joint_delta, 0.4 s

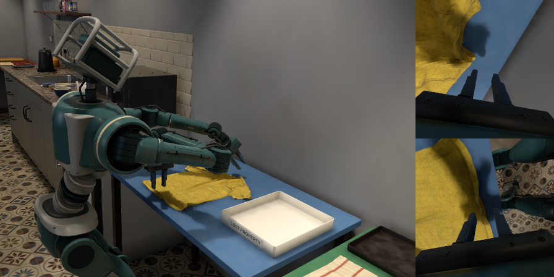R joints 76 20 -91 124 77 -93 16, 284 -20 859, -1 0 -100, -100 4 1, 35. L joints 82 -2 -96 41 -103 43 137, 698 -62 878, 55 -33 -77, 83 6 56, 30. Torso joints 353. Base. Camera -413 -1198 1507, 59 74 -31, 79 -61 5

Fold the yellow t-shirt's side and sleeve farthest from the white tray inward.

R508462529483524475649503 L544546511547553604330503 T501
